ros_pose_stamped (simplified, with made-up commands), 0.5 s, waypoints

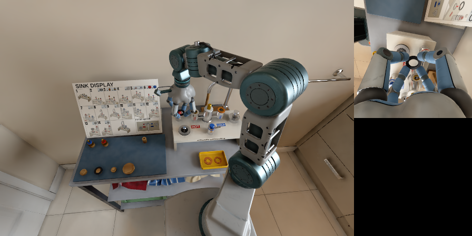R 485 97 209, 0 1 -100, 82 -57 0, 32, tips 0 -25 156, 27 0 157, 0 25 157, -24 0 157. Base. Head -5 50. Camera 17 157 726, 64 -6 -77, -9 -100 0
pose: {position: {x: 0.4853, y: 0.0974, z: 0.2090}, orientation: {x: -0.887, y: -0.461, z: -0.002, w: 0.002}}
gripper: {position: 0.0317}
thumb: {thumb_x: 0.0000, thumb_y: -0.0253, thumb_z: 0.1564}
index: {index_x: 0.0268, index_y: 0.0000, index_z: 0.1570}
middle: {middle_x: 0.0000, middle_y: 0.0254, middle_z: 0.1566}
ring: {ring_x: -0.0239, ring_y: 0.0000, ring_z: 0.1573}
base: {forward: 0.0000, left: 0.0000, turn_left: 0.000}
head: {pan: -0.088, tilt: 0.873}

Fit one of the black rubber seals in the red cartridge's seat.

pose: {position: {x: 0.5097, y: 0.0266, z: 0.2192}, orientation: {x: -0.923, y: -0.385, z: 0.001, w: -0.002}}
gripper: {position: 0.0167}
thumb: {thumb_x: 0.0000, thumb_y: -0.0182, thumb_z: 0.1534}
index: {index_x: 0.0127, index_y: -0.0010, index_z: 0.1510}
middle: {middle_x: 0.0020, middle_y: 0.0134, middle_z: 0.1516}
ring: {ring_x: -0.0109, ring_y: -0.0010, ring_z: 0.1513}
base: {forward: 0.0001, left: 0.0000, turn_left: 0.000}
